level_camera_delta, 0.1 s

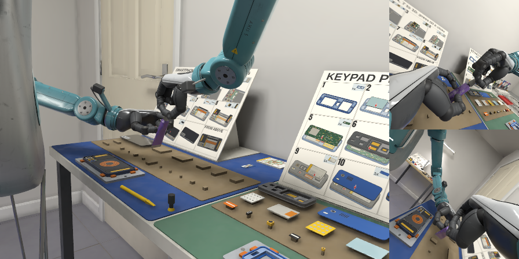R -69 105 714, -35 87 35, -56 -50 66, 0, tips 20 40 106, 20 49 107, 6 45 63. L -73 153 733, 59 29 -76, -80 7 -60, 8, tips 22 -31 106, 24 -63 111, 7 -45 63. Base. Camera 252, 1 19 98, 100 -4 0

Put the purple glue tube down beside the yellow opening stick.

R504497499498506502500t498501497i500503498m500500505 L500499498500500500492t500485491i497517489m500500500 B500500500
